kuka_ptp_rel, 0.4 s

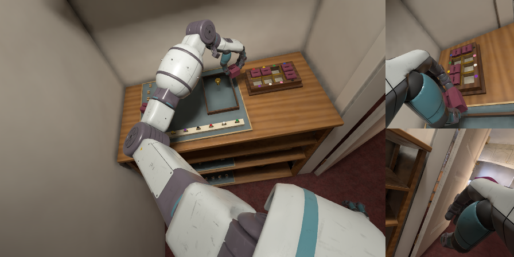R joints 1 27 -43 109 -72 -47 104, 428 -70 623, 56 12 -82, 83 -17 53, 30, tips 21 33 154, 30 83 155, 6 83 154. L joints 44 57 -6 87 78 -72 -31, 713 554 962, 3 -3 -100, -85 52 -4, 40, tips 21 -26 153, 29 -86 155, 5 -86 155. Torso joints 494. Base. Camera 61 249 1604, 38 40 -83, 51 -84 -18

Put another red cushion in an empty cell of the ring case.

L: PTP_REL {A1 10.40, A2 -7.80, A3 -8.27, A4 -7.03, A5 -0.27, A6 -4.10, A7 -10.46}
L: GRIP(25.3)
